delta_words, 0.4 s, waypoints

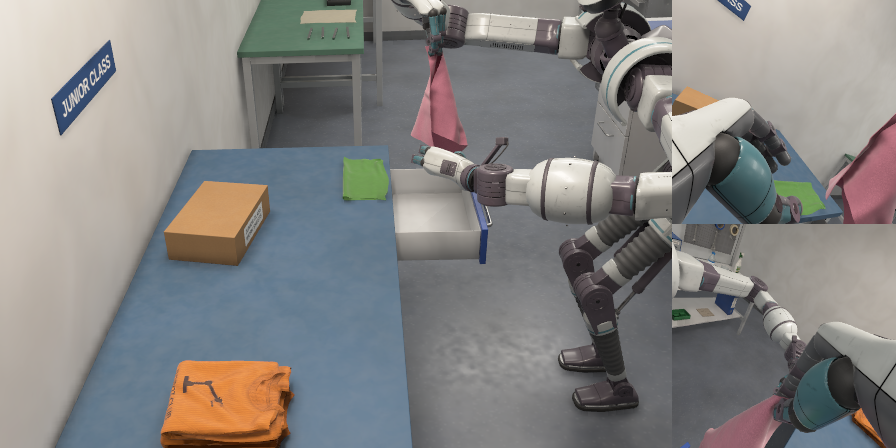R 240 603 1924, 15 98 -16, 35 -20 -91, 0, tips 20 50 154, 25 65 155, 7 60 154. L 234 824 1719, 5 35 94, 97 20 -13, 41, tips 22 -27 153, 30 -89 154, 6 -89 154. Base. Camera 1892, -2 51 86, 100 4 0

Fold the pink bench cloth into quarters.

R right 0 tipaway 0t504529488i503480491m500492496 L right 9 down 9 away 46 tipaway 5 ccw 6 tipright 2 close 13t500492500i500508500m499506500 B500500500
